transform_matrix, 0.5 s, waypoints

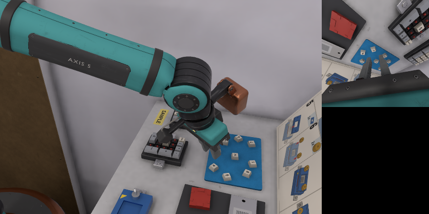R 718 40 72, 29 23 -93, -61 79 0, 22. Camera 623 -497 566, -4 82 -57, 100 3 -1
matrix: -0.736 -0.612 0.290 0.718 -0.568 0.791 0.228 0.040 -0.369 0.004 -0.930 0.072; gripper: 0.022

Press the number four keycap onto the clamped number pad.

matrix: -0.713 -0.641 0.286 0.722 -0.594 0.768 0.240 0.037 -0.373 0.001 -0.928 0.061
